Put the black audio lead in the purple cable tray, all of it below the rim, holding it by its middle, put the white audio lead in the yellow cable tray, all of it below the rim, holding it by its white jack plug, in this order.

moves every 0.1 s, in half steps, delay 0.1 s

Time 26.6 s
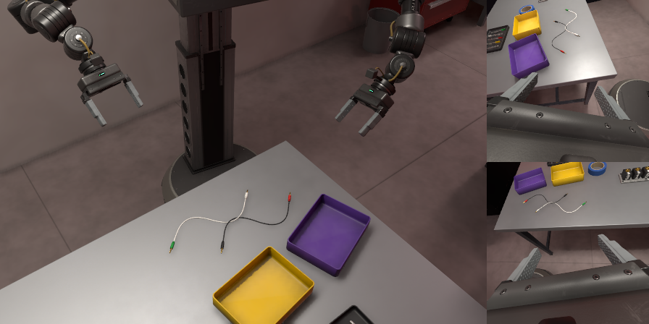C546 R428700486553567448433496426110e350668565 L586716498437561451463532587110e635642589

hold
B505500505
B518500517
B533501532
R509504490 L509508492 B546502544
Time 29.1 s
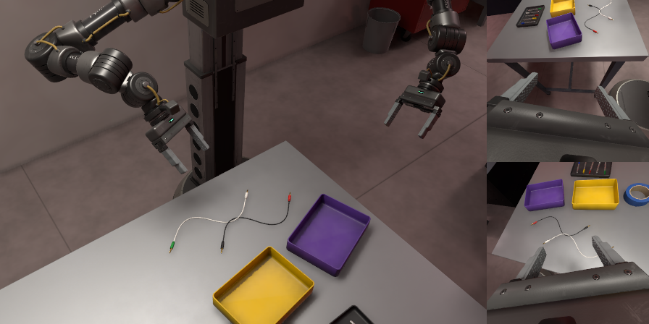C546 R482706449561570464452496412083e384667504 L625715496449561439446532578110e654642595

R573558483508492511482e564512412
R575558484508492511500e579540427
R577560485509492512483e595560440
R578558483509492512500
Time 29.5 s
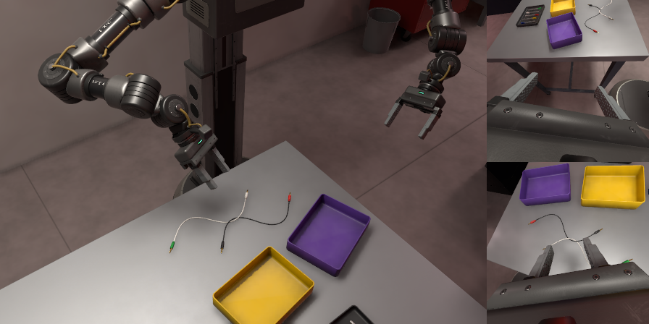C546 R497719446557577471457498410051e397671486 L625716495449561439446532578110e654642595

R575556484508492511492
R561544488507494508500
R542530494504496505500
R522516498501498503500
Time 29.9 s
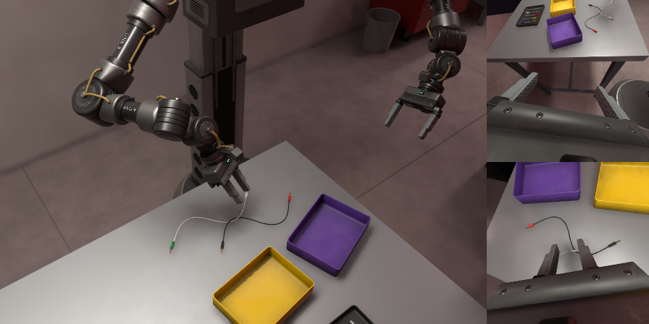C546 R512730442552582479462500407036e417682477 L625716495449561439446532578110e654642595

hold
hold
hold
R507512495
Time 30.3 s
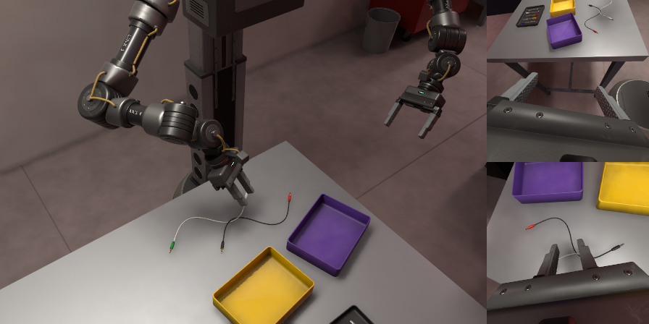C546 R513731442552583479463500407036e421684477 L625715496449561439446532578110e654642595

R516526491500500500494
R528546486500498500500
R533558482500496500494
R529560484
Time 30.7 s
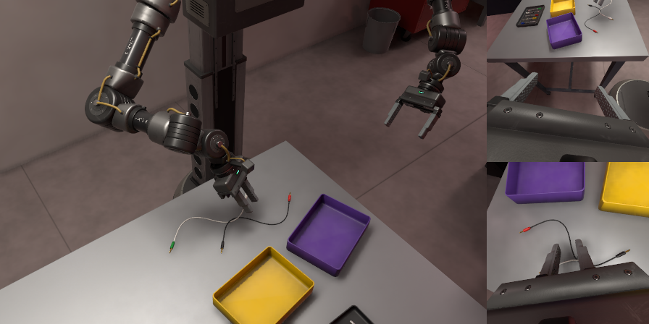C546 R518738440552583480464500407028e424688477 L625716496449561439446532578110e654642595

R523552487
R513540493500500500500
R505528498
R502514501
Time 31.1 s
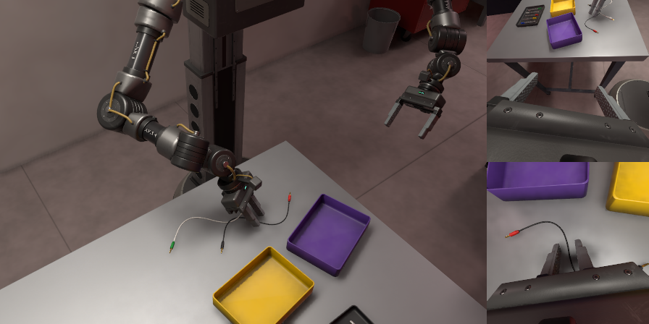C546 R522748437552583481465500406028e430693479 L625716495449561439446532578110e654642595

hold
hold
R500502500
hold
hold
R500504500
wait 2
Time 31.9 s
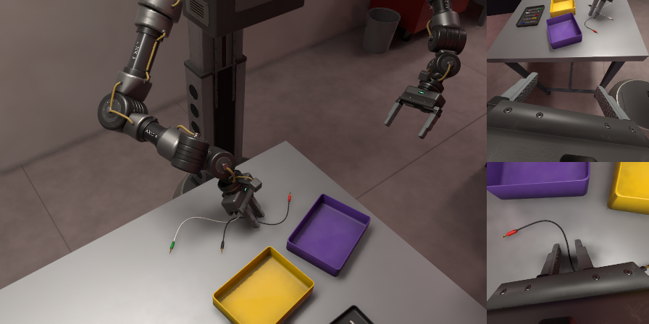C546 R522750437552583480465500406028e430693480 L625715496449560439446532578110e654642595

hold
R502502501500500500496
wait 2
R501502498500500500496
hold
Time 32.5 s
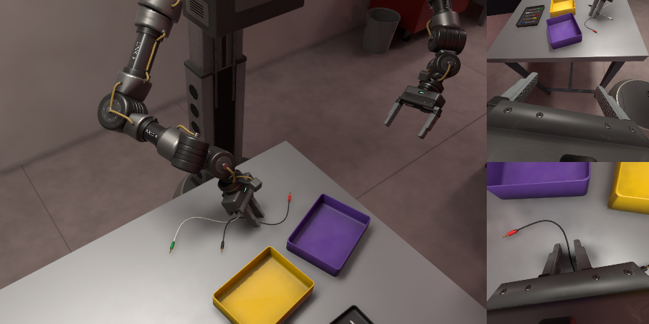C546 R522750438552583480465500406021e430693480 L625716496449561439446532578110e654642595

R501502498500500500496
hold
R501502498500500500496
hold
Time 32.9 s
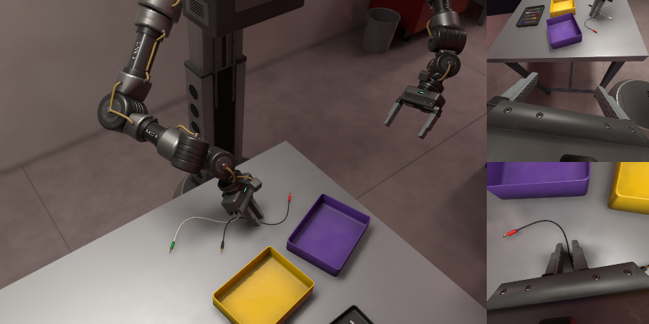C546 R522750438552583480465500406015e430693480 L625715496449561439446532578110e654642595

R500502500500500500497
hold
R500502500500500500497
hold
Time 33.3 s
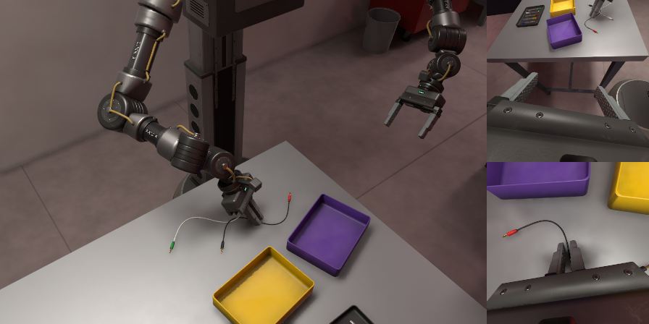C546 R522750437552583480465500406007e430693480 L625716496449561439446532578110e654642595

R503502499500500500497
hold
hold
R503498499
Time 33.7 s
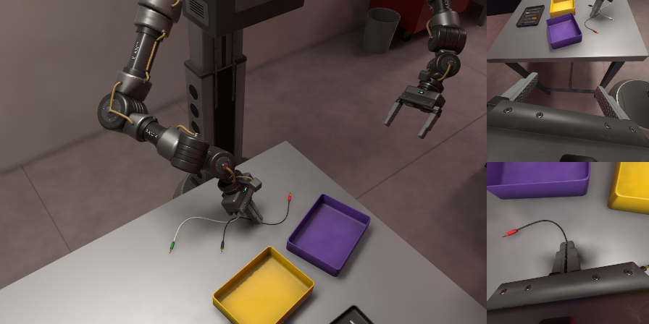C546 R522750437552583480465500406002e430693480 L625715496449561439446532578110e654642595

R503482499
R503462499500500500506e501492489
R505438498500498500500e506482476
R513422498500496500500e514472467
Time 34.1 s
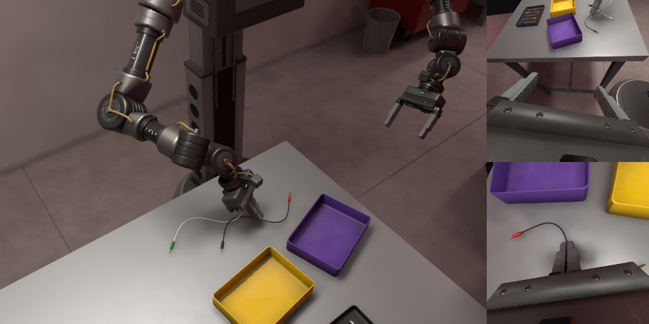C546 R522744437552583480465500406002e430692479 L625716495449561439446532578110e654642595

R519414494500496500500e518460455
R522414494501494498500e514446446
R523416496501494498500e511434442
R521416495500494500500e511426442
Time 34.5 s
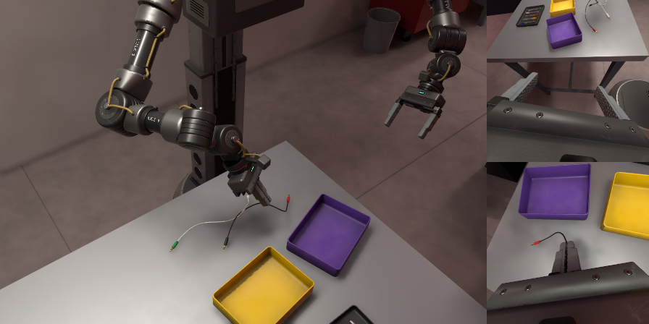C546 R526727436554582482468500405002e433684470 L625716496449561439446532578110e654642595

R521416495500492500500e514424446
R521416495501492498500e513424452
R518418496501492498500e509424459
R514418499501492498500e508426465
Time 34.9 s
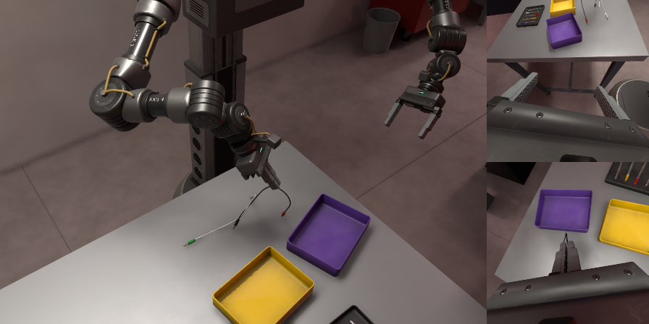C546 R531709435555582484473500404002e435669459 L625716495449561439446532578110e654642595

R512420500501492498500e506426469
R510424499499490497500e503426474
R509434500499490497500e503438481
R505448498e502452488
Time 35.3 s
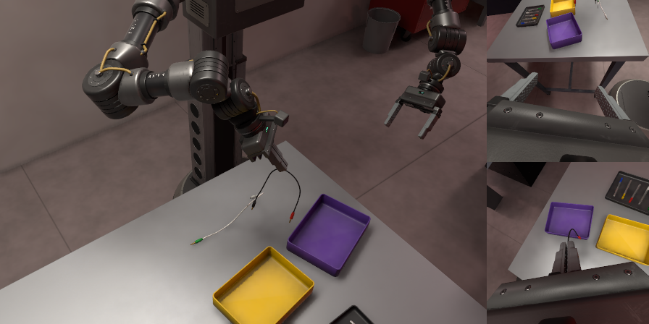C546 R533692435557581488479500402002e436653452 L625716495449561439446532578110e654642595

R503472499500496500500e504474493
Re501494498
hold
hold
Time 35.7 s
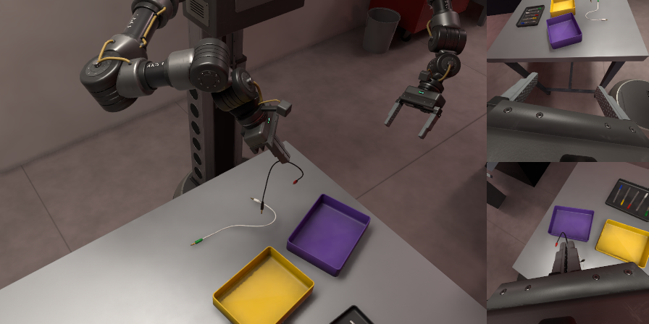C546 R534687435558581489481500402002e437647450 L625716496449561439446532578110e654642595

hold
hold
hold
hold
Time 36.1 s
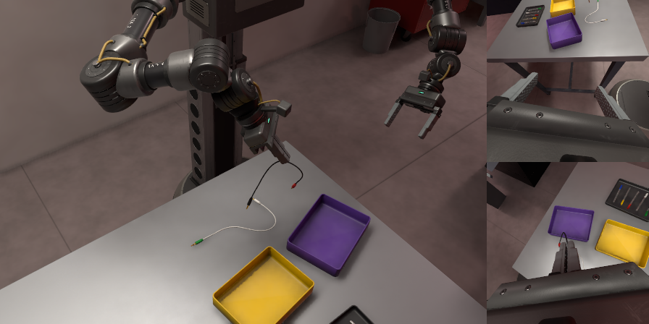C546 R534687435558581489481500402002e437647450 L625716496449561439446532578110e654642595

hold
hold
hold
hold
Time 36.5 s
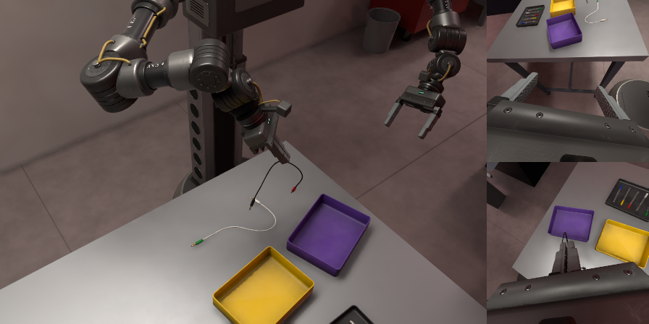C546 R534687435558581489481500402002e437647450 L625716495449561439446532578110e654642595

hold
hold
hold
hold
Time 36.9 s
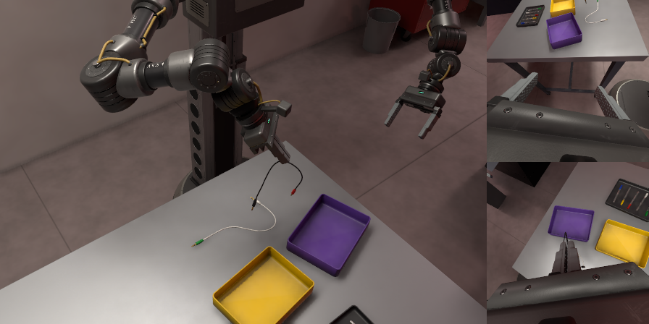C546 R534687435558581489481500402002e437647450 L625716495449561439446532578110e654642595

hold
hold
hold
hold
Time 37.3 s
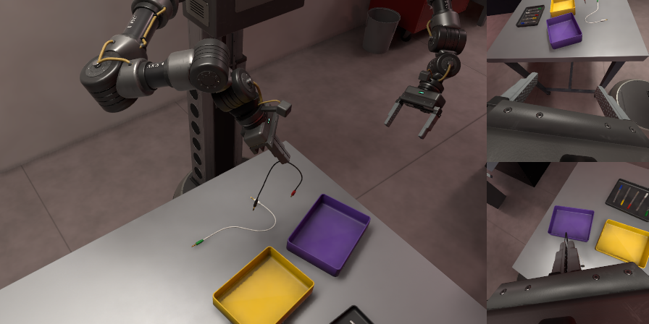C546 R534687435558581489481500402002e437647450 L625716495449561439446532578110e654642595

hold
hold
hold
hold
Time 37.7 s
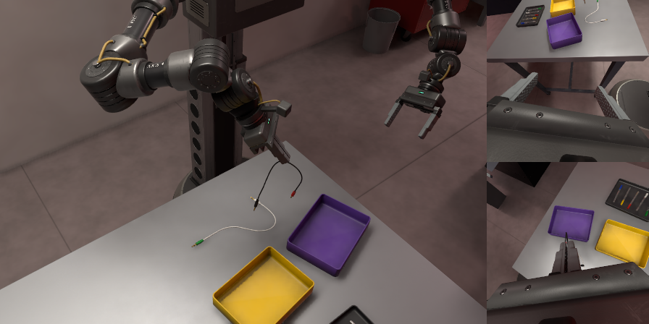C546 R534687435558581489481500402002e437647450 L625716495449561439446532578110e654642595

hold
R504500500500498500500e501494498
R510500499500496500500e502490496
R515500497501492498500e509492496
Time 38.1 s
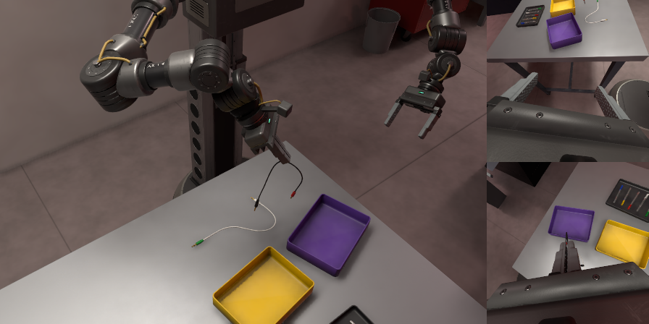C546 R534687435558581490482500402002e437646450 L625716495449561439446532578110e654642595

R523502495501486498500e519496494
R534504492501480498500e527494492
R544504490499476497500e542500491
R551504490499472497500e553502490
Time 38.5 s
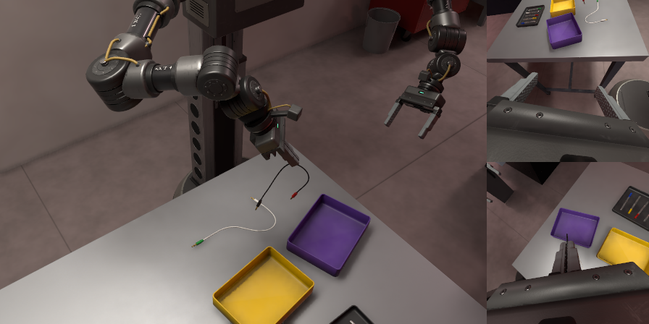C546 R540688433560580497494501400002e441645449 L625716496449561439446532578110e654642595

R559504489500468496500e563496489
R561504485500466496500e569480488
R562506486500464496500e580472487
R561504485499466497500
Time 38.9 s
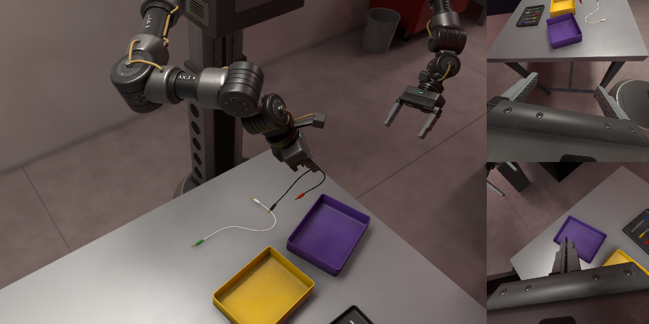C546 R553689431560579512519501402002e454643447 L625716495449561439446532578110e654642595

R557506488499466497500
R550506489499470497500
R543504492501474498500e584458510
R533502493501480498500
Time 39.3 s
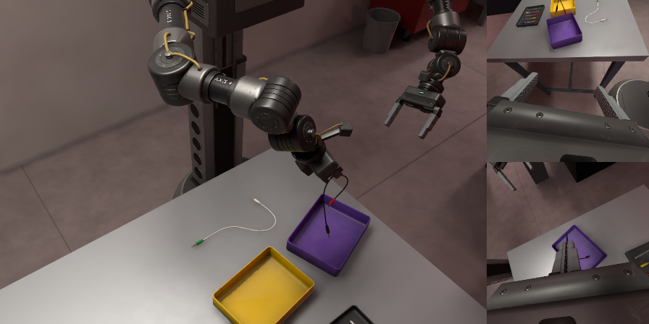C546 R564691428558577527542501409002e473638446 L625716495449561439446532578110e654642595

R524500493498486499500
R515500494498492499500
R509500496498496499500e519486503
R503500499500498500500e506490501
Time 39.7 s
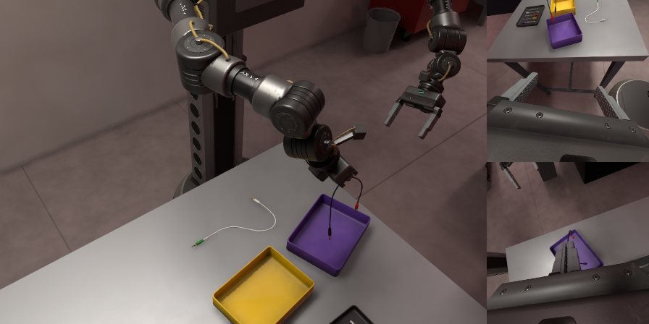C546 R569690427555577532550500413002e486631448 L625716496449561439446532578110e654642595

hold
hold
hold
hold
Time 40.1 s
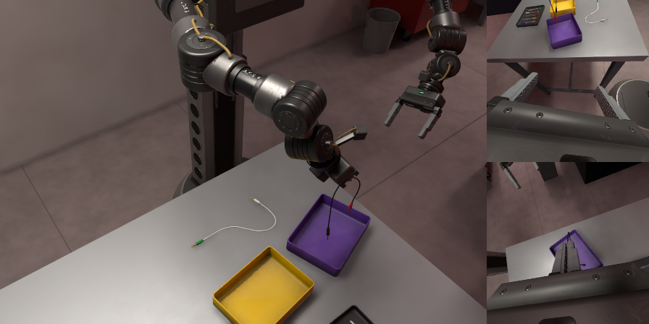C546 R570691427555577533551500414002e487630448 L625716495449561439446532578110e654642595

hold
hold
hold
hold
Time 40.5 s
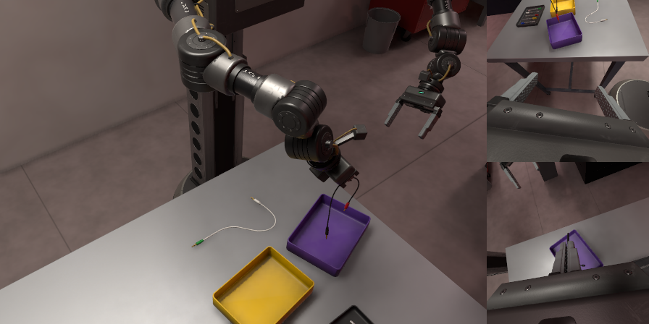C546 R570691427555577532551500414002e487630448 L625716495449561439446532578110e654642595

hold
hold
hold
hold
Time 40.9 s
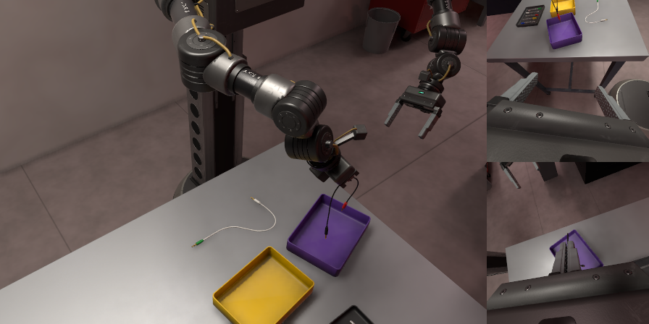C546 R570691427555577532551500414002e487630448 L625716495449561439446532578110e654642595

hold
hold
hold
hold
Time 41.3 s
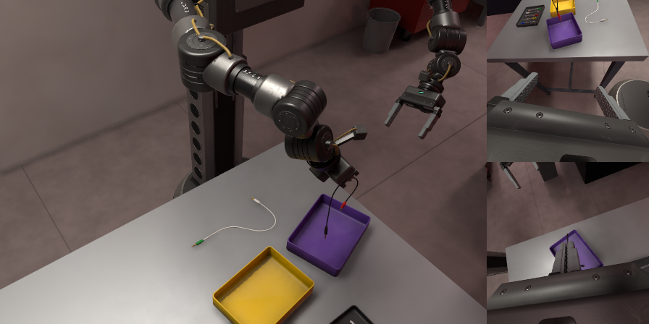C546 R569691427555577532551500414002e487630448 L625716495449561439446532578110e654642595

hold
R500520500
R500544500
R500566500499500502500
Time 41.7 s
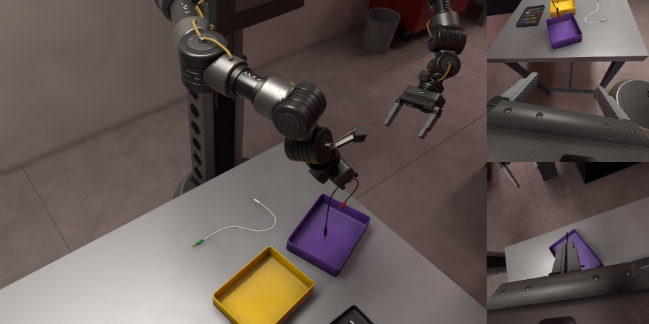C546 R569694427555577533551500414002e487631448 L625716496449561439446532578110e654642595

R500578500
R502584501498504504500
R500582500498508504500
R500578500496512503500
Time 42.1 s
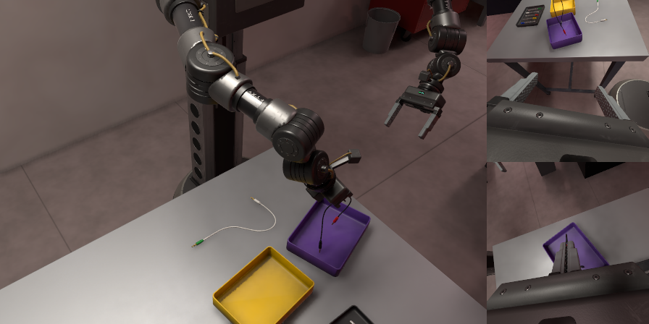C546 R570710427554578531549501413002e490639450 L625716495449561439446532578110e654642595

R500576500495516504500
R501574498497516505500
R501574498498516504500
R500574500498516504500
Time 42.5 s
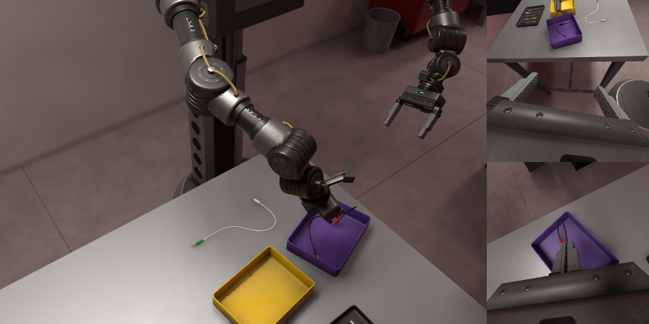C546 R570726427554580524540500408002e489649451 L625715495449561439446532578110e654642595

R500574500497516505500
R501568498498512504500
R501560498498510504500
R500550500
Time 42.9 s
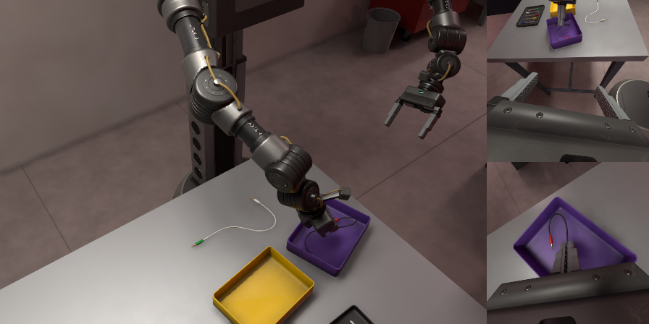C546 R570742427554582518531501405002e491658455 L625716495449561439446532578110e654642595

R498536499
R499520502
R500506500
hold
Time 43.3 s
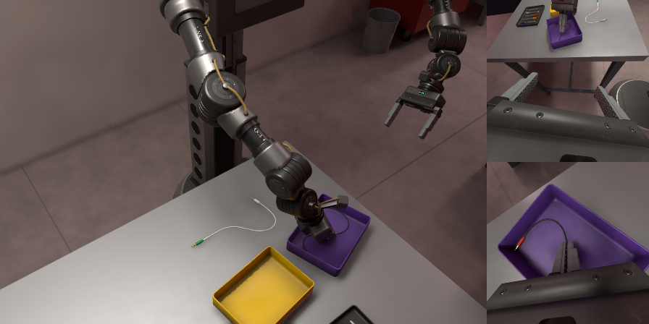C546 R570748427554583516529500404002e495662458 L625716495449561439446532578110e654642595

hold
hold
hold
hold
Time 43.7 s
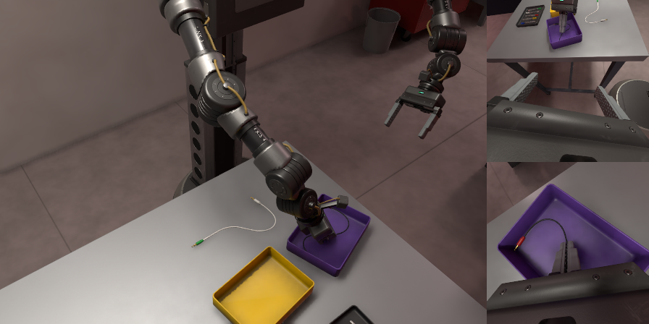C546 R570748427554583516529500404002e495662458 L625716495449561439446532578110e654642595

hold
hold
hold
hold
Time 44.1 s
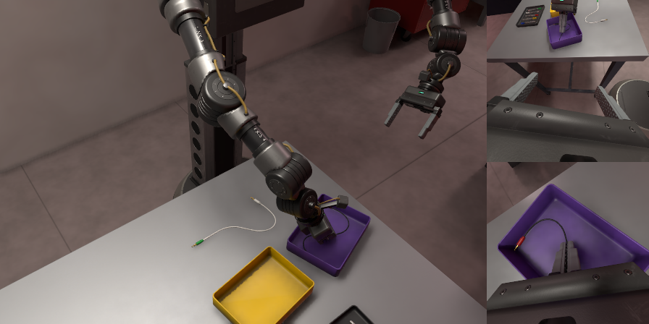C546 R570748427554583516529500404002e495662458 L625716495449561439446532578110e654642595

hold
R500500500500500500515
hold
hold
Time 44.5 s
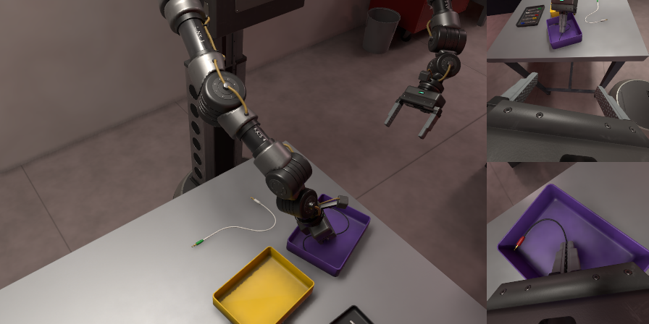C546 R570748426554583516529500404005e495662458 L625716495449561439446532578110e654642595

hold
hold
hold
R500478500501500498500
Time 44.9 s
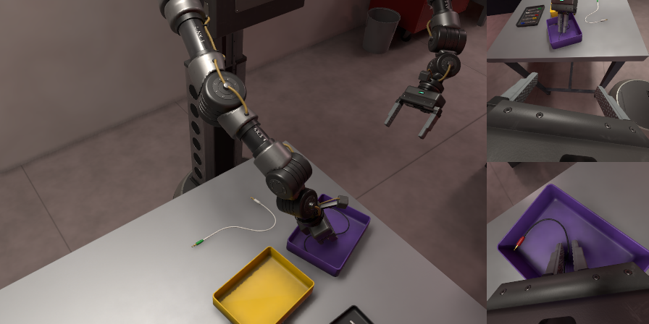C546 R570748426554583516529500404017e495662458 L625716495449561439446532578110e654642595

R497450501
R495420502500504496500
R490404506500508496504
R471416516502518496500e398488474
